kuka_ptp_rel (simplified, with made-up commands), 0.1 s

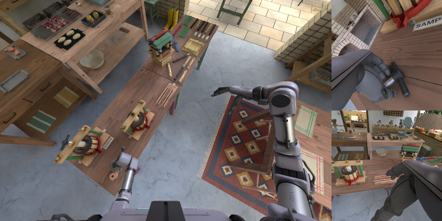R joints 16 47 116 84 -86 9, 461 -291 459, -26 42 -87, 86 52 0, 96, tips 15 -12 123, 26 105 124, 5 106 125, -16 106 122, -40 102 103. L joints -24 -1 78 -35 -75 122, 146 365 17, -9 -3 -100, 31 -95 1, 32, tips 15 -23 125, 23 -71 125, 5 -71 125, -11 -40 67, -27 -38 59. Torso joints 694. Base. Head 0 69. Camera 216 0 981, 36 0 -93, 0 -100 0

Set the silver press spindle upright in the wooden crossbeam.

L: GRIP(30.0)
L: SET_thumb({thumb_x -0.1, thumb_y -2.1, thumb_z 0.0})
L: SET_index({index_x -0.1, index_y 1.8, index_z 0.0})
L: SET_middle({middle_x 0.0, middle_y 2.2, middle_z -0.1})
